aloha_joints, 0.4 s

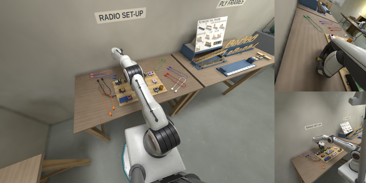R joints -11 68 40 -69 107 100, 800 -13 -4, 15 -7 -99, -40 -92 1, 0, tips 25 51 153, 26 81 156, 9 62 98, -14 57 88, -30 57 79. Torso joints 508. Base. Camera 13 139 714, 57 -15 -81, -25 -97 0
[-0.184, 1.190, 0.702, -1.210, 1.862, 1.744, 0.00, 0.025, 0.051, 0.153, 0.026, 0.081, 0.156, 0.009, 0.062, 0.098, -0.014, 0.057, 0.088, -0.030, 0.057, 0.079, 0.508, 0.000, 0.000, 0.000]

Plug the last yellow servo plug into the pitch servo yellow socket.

[-0.184, 1.157, 0.705, -1.227, 1.897, 1.708, 0.00, 0.025, 0.055, 0.152, 0.026, 0.077, 0.155, 0.009, 0.062, 0.092, -0.014, 0.059, 0.081, -0.030, 0.059, 0.074, 0.508, 0.000, 0.000, 0.000]
